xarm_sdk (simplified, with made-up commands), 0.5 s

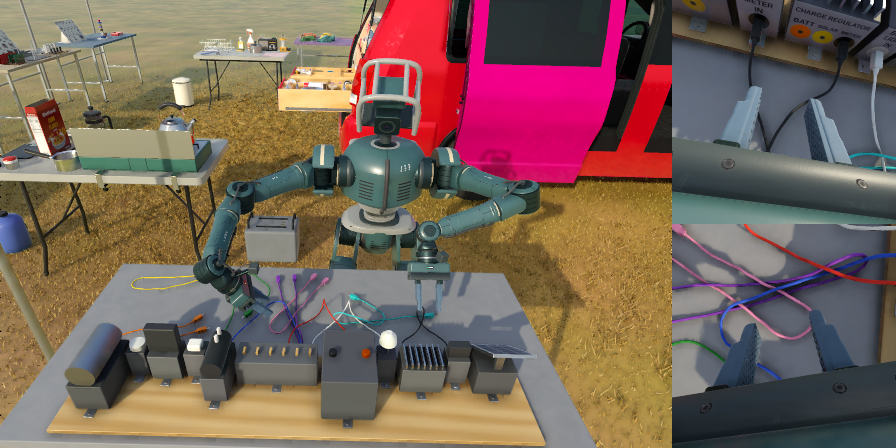R 507 -358 88, -20 62 -76, 95 31 0, 47. L 523 100 114, 65 0 -76, 0 -100 0, 42. Base. Camera 1371 -167 894, -85 0 -52, -1 100 2
right.set_servo_cartesian([507.4, -358.2, 87.8, -180.0, -40.4, 107.9])
right.set_gripper_position(362)
left.set_servo_cartesian([523.0, 99.7, 113.7, -179.8, -40.7, 0.0])
left.set_gripper_position(325)
base.move(0.0, 0.0, 0.0)

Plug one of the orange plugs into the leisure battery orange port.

right.set_servo_cartesian([507.4, -358.3, 87.7, -179.9, -40.4, 107.9])
left.set_servo_cartesian([523.1, 100.0, 113.6, -179.8, -40.7, 0.0])
base.move(7.8, -83.0, -0.1)
